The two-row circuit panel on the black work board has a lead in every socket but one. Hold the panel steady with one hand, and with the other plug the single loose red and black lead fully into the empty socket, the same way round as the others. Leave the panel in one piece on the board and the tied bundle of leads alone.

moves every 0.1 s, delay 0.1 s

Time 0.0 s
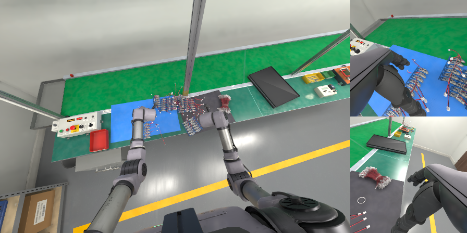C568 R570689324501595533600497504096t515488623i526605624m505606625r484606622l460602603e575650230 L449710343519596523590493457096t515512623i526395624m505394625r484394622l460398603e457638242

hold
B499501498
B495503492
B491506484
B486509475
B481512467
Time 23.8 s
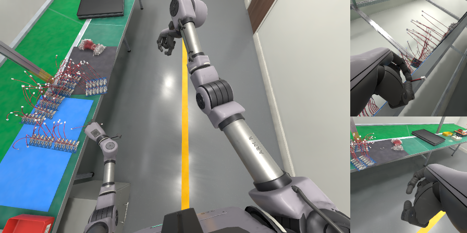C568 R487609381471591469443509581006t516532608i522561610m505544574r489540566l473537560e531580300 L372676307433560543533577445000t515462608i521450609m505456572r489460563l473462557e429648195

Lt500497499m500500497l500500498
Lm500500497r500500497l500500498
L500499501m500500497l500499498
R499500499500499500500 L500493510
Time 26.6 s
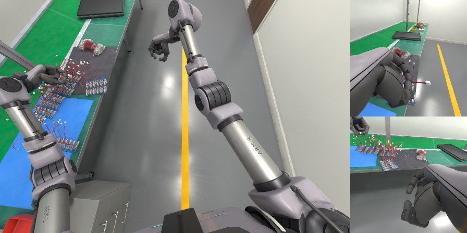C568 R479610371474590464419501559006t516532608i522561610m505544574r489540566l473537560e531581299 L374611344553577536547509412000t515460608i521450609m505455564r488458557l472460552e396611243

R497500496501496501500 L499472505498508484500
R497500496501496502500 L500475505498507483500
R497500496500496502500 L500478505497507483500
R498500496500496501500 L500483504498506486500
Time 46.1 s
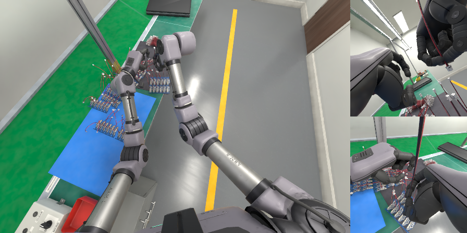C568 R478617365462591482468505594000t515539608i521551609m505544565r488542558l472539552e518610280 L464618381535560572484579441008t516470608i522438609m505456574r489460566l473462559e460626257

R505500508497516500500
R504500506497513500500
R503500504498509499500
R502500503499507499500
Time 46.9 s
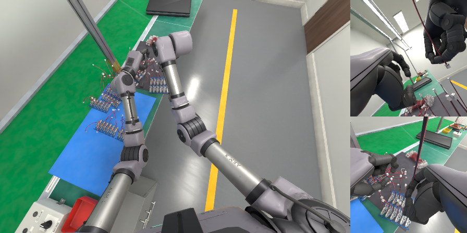C568 R481617369459590488496511599000t515539608i521551609m505544565r488542558l472539552e516609279 L464618381535560572484579441008t516470608i522438609m505456574r489460566l473462559e460626257

Lt524486502i502480509m500501515r500501507l500500502
Lt542469495i505447505m500471546r500492533l501501514
Lt543452482i507430489m500418544r497451553l496478540
Lt523445468i506447483m500398514r492407532l487435537
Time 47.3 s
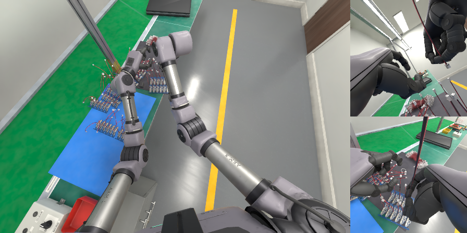C568 R481617369459590488495511599000t515539608i521551609m505544565r488542558l472539552e516609279 L464618381535560572484579441013t549451609i526401619m505446609r489459588l473464568e460626257

Lt498454469m500424486r492408500l483419511
Li501492492l487441489
Lt490490494i500500501m500494495r498485490
Lt498506506i497521517m500519511r501505504l499497497
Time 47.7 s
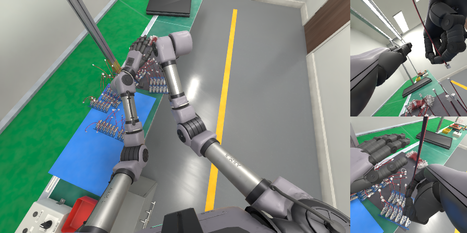C568 R481617369459590488495511599000t515539608i521551609m505544565r488542558l472539552e516609279 L464618381535560572484579441027t560400576i530361602m505354609r481363605l458387594e460626257

Lt495521512i494555528m500567515r504545518l505521512
Lt485535512i492576522m500596483r508586497l512557510
Lt472544503i494565507m500578457r507586460l515575479
Lt470539495i496539498m500536456r503551447l511555458
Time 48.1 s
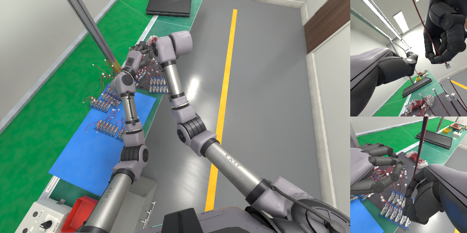C568 R481617369459590488495511599000t515539608i521551609m505544565r488542558l472539552e516609279 L464618381535560572484579441000t552416586i524410628m505420622r485409620l462407603e459626257

Lt480523494i499514497
Lt491509496i500504499m500502493r500501488
Lt498501497i500504499m500500495l500500495
R505500501 L498500495t498502499i500503499
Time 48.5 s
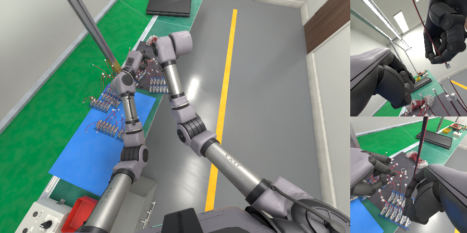C568 R481617369459590488495511599000t515539608i521551609m505544565r488542558l472539552e516609279 L464618381535560572484579441000t523454583i521449626m505457577r489460567l473462561e460626257

R514501503 L494501486500501501500t498502499i500504499r500500499
R523506504 L491506474499503502500t499502499
R530515505 L490511465497504502500t499501499
R529524505 L493520463496506503500
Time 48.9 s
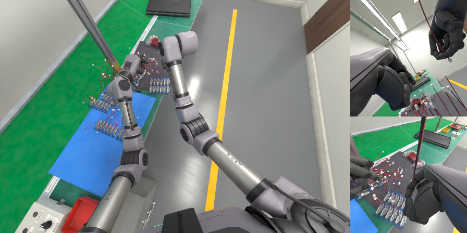C568 R486618370459590489495510599000t515539608i521551609m505544565r488542558l472539552e520610280 L462619376535561571482579441000t521456581i520453625m505456574r489460566l473462559e459630253

R524533504 L499529466495508505500
R515537503 L506535474495510506500
R508541502 L511540482494511506500
R502542501 L515543491493511506500
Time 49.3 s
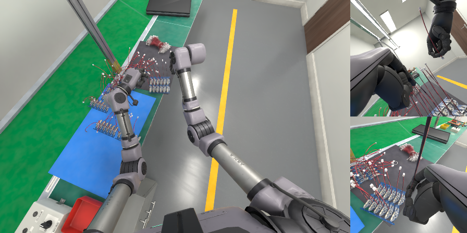C568 R496633372459590488495511599000t515539608i521551609m505544565r488542558l472539552e527618280 L462632361538569561469572438000t521456581i520454624m505456574r489460566l473462559e456637244

R500541500 L516542499494511507500
R498542500 L518542505494510507500
R495542500 L520541509495507506500
R494538500 L520538509496505504500
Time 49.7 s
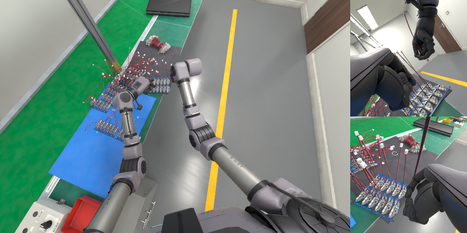C568 R496650372459590488495511599000t515539608i521551609m505544565r488542558l472539552e530623276 L469651360539578549453563438000t521456581i520454624m505456574r489460566l473462559e456637245

R494534499 L518533508497503504500
R494526499 L514525506498501503500
R495519500 L511518504499501502500
R497512500 L507512503
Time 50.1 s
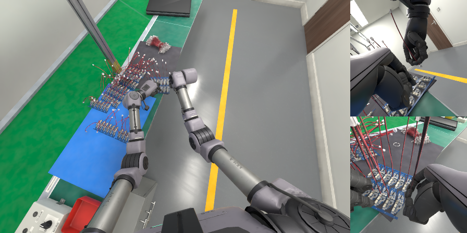C568 R493664372459590488495511599000t515539608i521551609m505544565r488542558l472539552e530625274 L476664363538581545448558438000t521456581i520454624m505456574r489460566l473462559e459633249

R499505500
hold
hold
hold
L500501500
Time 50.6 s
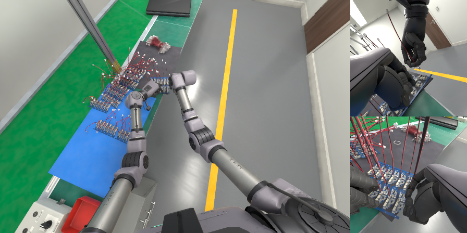C568 R493666372459590488495511599000t515539608i521551609m505544565r488542558l472539552e530625273 L477666364537581544447558438000t521456581i520454624m505456574r489460566l473462559e459632250

L500504499
L500505499
L500506500
L499505500
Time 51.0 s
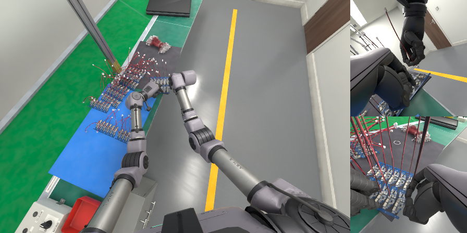C568 R493666372459590488495511599000t515539608i521551609m505544565r488542558l472539552e529625273 L477667363537581544447558438000t521456581i520454624m505456574r489460566l473462559e459633250

L499505500
L500505500
hold
L500502500
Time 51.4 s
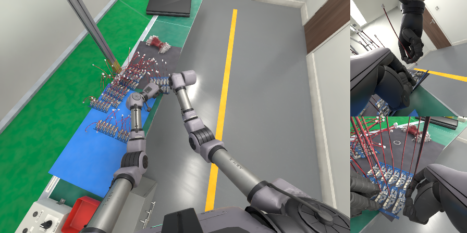C568 R493666372459590488495511599000t515539608i521551609m505544565r488542558l472539552e530625273 L477669363537581544447558438000t521456581i520454624m505456574r489460566l473462559e458632250

L500502500
L500502500
L500501500
L500502500
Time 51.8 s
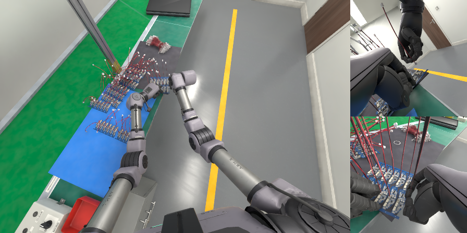C568 R493666372459590488495511599000t515539608i521551609m505544565r488542558l472539552e530625273 L477670363537581544447558438000t521456581i520454624m505456574r489460566l473462559e458632250

Li500498501
L500500500
hold
hold
hold
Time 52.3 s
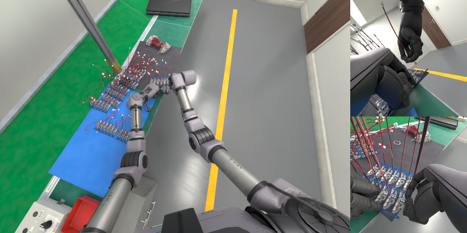C568 R493666372459590488495511599000t515539608i521551609m505544565r488542558l472539552e530625273 L477670363537581544447558438000t521456581i520452625m505456574r489460566l473462559e458632250

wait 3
L500501500
L500502500
L500503500
Li500501500
hold
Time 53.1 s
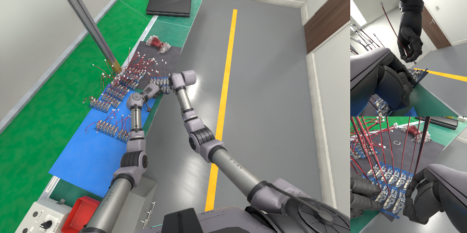C568 R493666372459590488495511599000t515539608i521551609m505544565r488542558l472539552e530625273 L477671364537581545447558438000t521456581i520452625m505456574r489460566l473462559e458632251

hold
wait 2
R498500500
R495500500
R493500500
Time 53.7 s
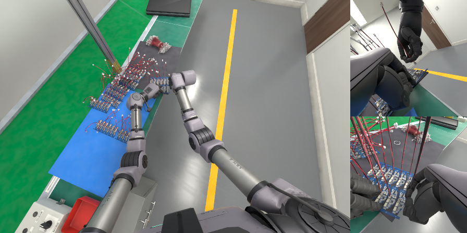C568 R492666372459590488495511599000t515539608i521551609m505544565r488542558l472539552e529625273 L477670364538581545447558438000t521456581i520453625m505456574r489460566l473462559e458632251

R491501499
R491503499 L500502499
R492504500
R495505500
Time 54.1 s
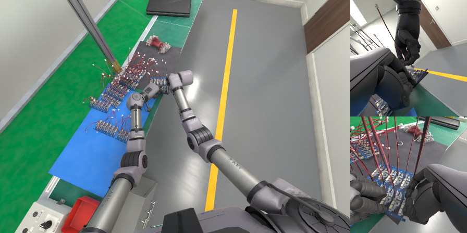C568 R489666372459590488495511599000t515539608i521551609m505544565r488542558l472539552e528624273 L477670364538581545447558438000t521456581i520453625m505456574r489460566l473462559e458632251

R498505500
R499505500
R500504500
hold
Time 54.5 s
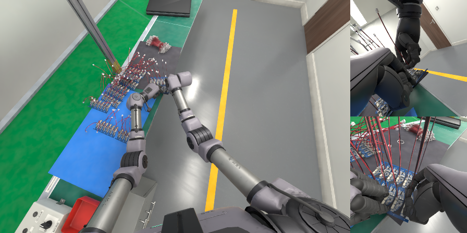C568 R488668372459590488495511599000t515539608i521551609m505544565r488542558l472539552e527623274 L477670364538581545447558438000t521456581i520453625m505456574r489460566l473462559e458632251

hold
hold
hold
Rt500504498i500497499
hold
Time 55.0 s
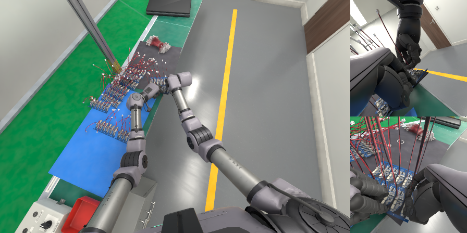C568 R488669372459590488495511599000t515539608i521551609m505544565r488542558l472539552e527623274 L477670364538581545447558438000t521456581i520453625m505456574r489460566l473462559e458632251

hold
hold
hold
R500501499
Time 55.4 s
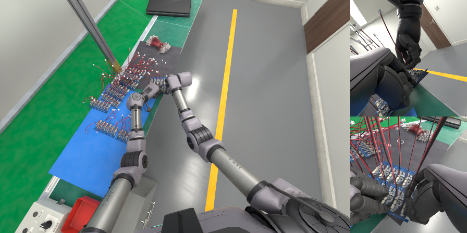C568 R488669372459590488495511599000t514540608i521551610m505544565r488542558l472539552e527623274 L477670364538581545447558438000t521456581i520453625m505456574r489460566l473462559e458632251

hold
hold
R500501500
hold
R500501500
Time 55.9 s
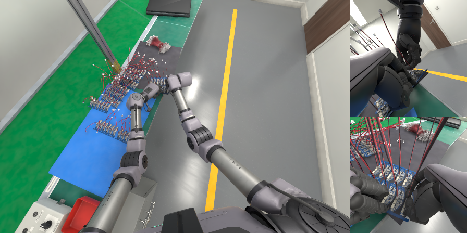C568 R488669372459590489495511599000t514540608i521551610m505544565r488542558l472539552e527623274 L477670364538581545447558438000t521456581i520453625m505456574r489460566l473462559e458632251

hold
R500501500
Rt502504498i500496498
hold
R500501499
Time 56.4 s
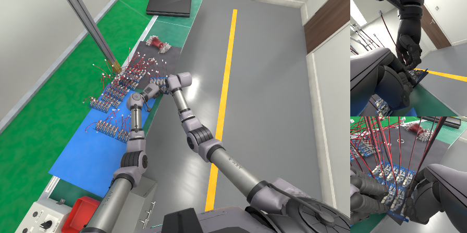C568 R488669372459590488495511599000t514540608i521551610m505544565r488542558l472539552e527623274 L477670364538581545447558438000t521456581i520453625m505456574r489460566l473462559e458632250

hold
hold
R500502500
hold
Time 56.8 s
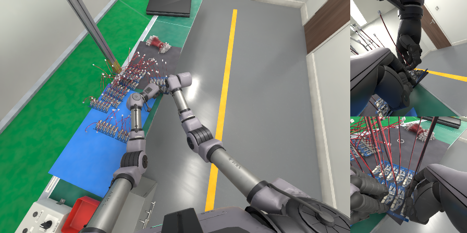C568 R488669372459590489495510599000t515540608i521551610m505544565r488542558l472539552e527624274 L477670364538581545447558438000t521456581i520453625m505456574r489460566l473462559e458632250

R500500499 L500500500i500500499
hold
hold
hold
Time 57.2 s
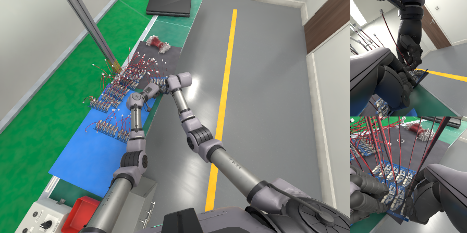C568 R488670372459590488495511599000t515540608i521551610m505544565r488542558l472539552e527624274 L477670364537581544447558438000t521457581i520455624m505456574r489460566l473462559e458632251

L500501499
Li500498500
R500500500 Li500498500
Li500497501
R500499500 Li500496501
Li500496501
R501498500499501502500 Li500495501
R501499500497503504500 L500501500i500495501
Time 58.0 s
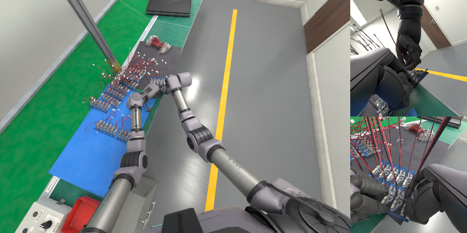C568 R488669372458590488496511599000t515540608i521551610m505544565r488542558l472539552e527623274 L477670364537581544447558438000t521457581i520454624m505456574r489460566l473462559e458632250

R502500500495505506500 Li501494501
R501500500494507508500
R502500500493507508500 Li501494502
R502501500493507508500 Li501494501
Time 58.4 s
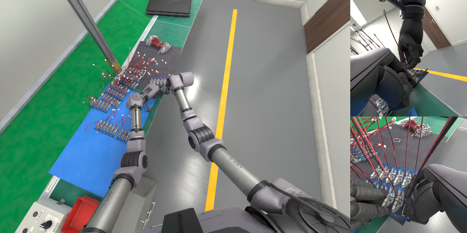C568 R488669372449585486502518598000t515540608i521551610m505544565r488542558l472539552e529624274 L477670364537581544447558438000t521456581i520452625m505456574r489460566l473462559e458632251

R502501501493506507500
R501502500494505506500
R501501500495504505500i500495497 L500501500
R500501499496503503500
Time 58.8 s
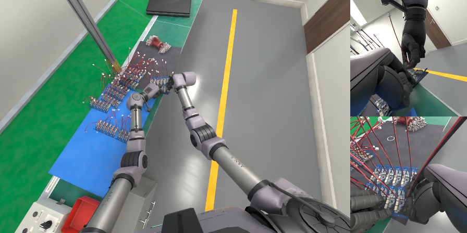C568 R488669372440578483508527596000t515540608i521551610m505544565r488542558l472539552e531623276 L477670364537581544447558438000t521456581i521450625m505456574r489460566l473462559e458632250

hold
R500500500
hold
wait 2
R500501501500499501500
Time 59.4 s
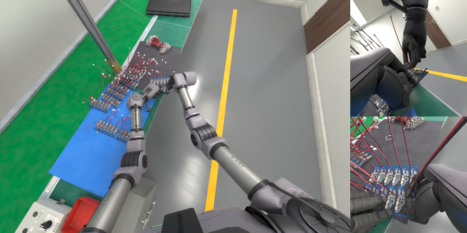C568 R488669372438576482509530595000t515539608i521551610m505544565r488542558l472539552e531623276 L477671364537581544447558438000t521456581i521450625m505456574r489460566l473462559e458632251

R501501501
R501501502500499500500
R501501501
R500501501500499500500
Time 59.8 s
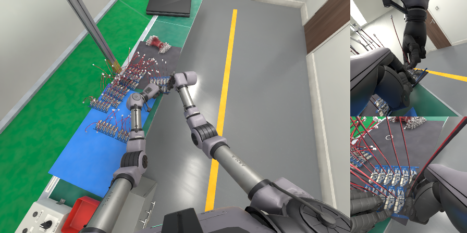C568 R488669372438576481508530595000t515539608i521551610m505544565r488542558l472539552e532623277 L477671364537581544447558438000t521456581i521450625m505456574r489460566l473462559e458632251

hold
hold
R500500500 Li500497500
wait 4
R500501500
hold
R501501500
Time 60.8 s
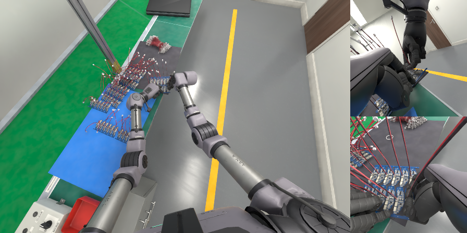C568 R488670373438576481507530595000t515539608i521551610m505544565r488542558l472539552e532622278 L477671364537581544447558438000t521456581i521450625m505456574r489460566l473462559e458632250

hold
Rt501503499i500495496
R501500500
R501501500
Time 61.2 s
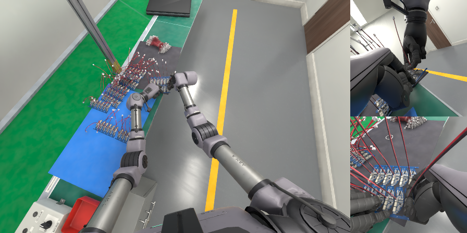C568 R489670373438576481507530595000t515539608i521551610m505544565r488542558l472539552e532622278 L477671364537581544447558438000t521456581i521450625m505456574r489460566l473462559e458632250

hold
hold
hold
hold
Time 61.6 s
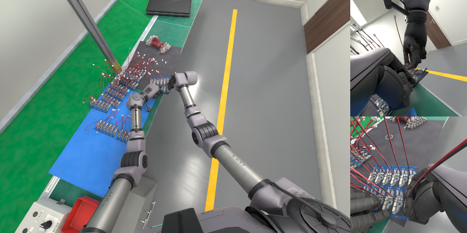C568 R489670373438576481507530595000t515539608i521550609m505544565r488542558l472539552e533622278 L477671364537581544447558438000t521456581i521450625m505456574r489460566l473462559e458632250

Li500498500
hold
hold
R500500500501500498500 Li500497500
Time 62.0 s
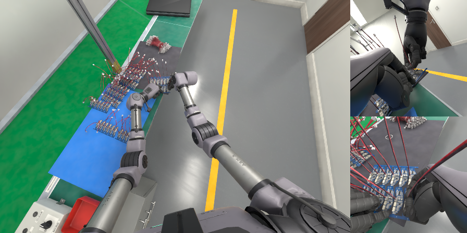C568 R489670373438576481507530595000t515539608i521550609m505544565r488542558l472539552e533622278 L477671364537581544447558438000t521456581i521451625m505456574r489460566l473462559e458632251

R500500500502500496500
R499500499503500495500
R499500499504501495500
R499499499505501494500t501505498i500497499
